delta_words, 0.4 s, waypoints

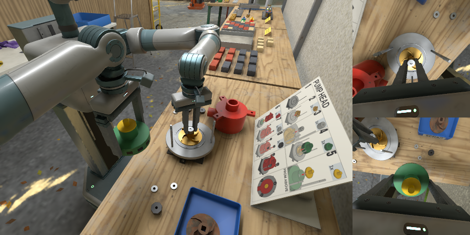R -147 381 352, 0 100 1, -36 1 -93, 116. L 43 487 479, 0 100 0, -94 0 -33, 26. Base. Camera 586, -2 67 75, 100 2 0

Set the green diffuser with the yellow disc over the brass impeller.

R right 0 tipaway 0 close 10 L right 0 tipaway 0 open 15 B500500500
